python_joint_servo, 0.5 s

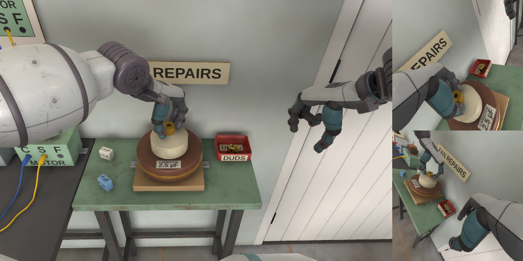R joints 130 46 -72 138 75 -85 65, 541 -22 1016, 0 1 -100, 88 48 0, 35, tips 21 20 154, 21 96 155, 9 54 92. L joints 2 107 37 123 96 -48 12, 641 312 953, 0 0 -100, -83 55 0, 38, tips 22 -29 153, 34 -87 154, 9 -87 155. Torso joints 291. Base. Camera 75 273 1432, 75 -5 -65, -3 -100 4
right.servo_j([2.277, 0.795, -1.261, 2.414, 1.302, -1.488, 1.128])
right.gripper.move(0.035)
right.move_thumb(0.021, 0.020, 0.154)
right.move_index(0.021, 0.096, 0.155)
right.move_middle(0.009, 0.054, 0.092)
left.servo_j([0.036, 1.863, 0.641, 2.152, 1.670, -0.835, 0.208])
left.gripper.move(0.038)
left.move_thumb(0.022, -0.029, 0.153)
left.move_index(0.034, -0.087, 0.154)
left.move_middle(0.009, -0.087, 0.155)
torso.move(0.291)
base.move(0.000, 0.000, 0.000)

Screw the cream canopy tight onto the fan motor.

right.servo_j([2.279, 0.796, -1.260, 2.414, 1.303, -1.488, 1.127])
right.move_index(0.022, 0.097, 0.155)
left.servo_j([-0.011, 1.949, 0.709, 2.292, 1.202, -1.137, 1.249])
left.move_middle(0.009, -0.087, 0.154)
